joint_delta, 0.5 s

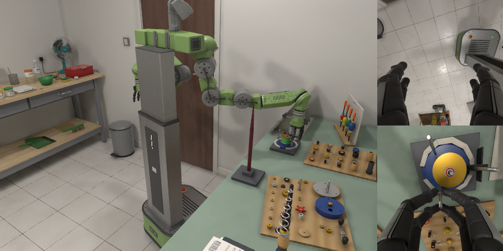R joints 49 12 64 24 43 -124 -17, 418 -585 81, 0 0 -100, 98 19 0, 5, tips 19 -10 147, 18 11 147, -18 5 145, -18 -6 145. L joints 99 -57 92 79 116 153 107, 37 472 124, 0 0 -100, 0 -100 0, 126, tips 18 74 147, 18 -74 147, -18 -74 147, -18 74 147. Torso joints 704. Base. Camera -929 -1304 820, 57 71 -41, 77 -63 -3

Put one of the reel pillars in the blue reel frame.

R499498500502498503499508t500494500i500505500m500506500r500494500 B500500500
